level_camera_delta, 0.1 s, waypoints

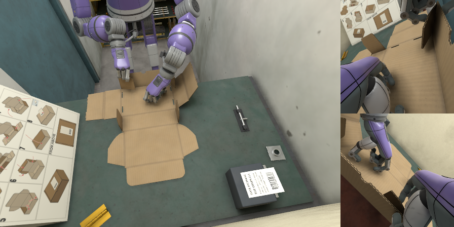R -223 638 590, -11 98 -19, 29 -15 -95, 12, tips 16 27 105, 18 64 105, 6 44 70, -10 41 62. L -84 695 516, 1 100 0, 78 -1 63, 27, tips 16 -17 106, 16 -75 107, 6 -43 74, -10 -41 66. Base. Camera 1557, -2 85 53, 100 3 0

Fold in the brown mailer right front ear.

R502502490509500501498t501501500i500497501m500500496r500501496 L501513502502500499507t500501501i497487505m500500500r500500499 B500500500
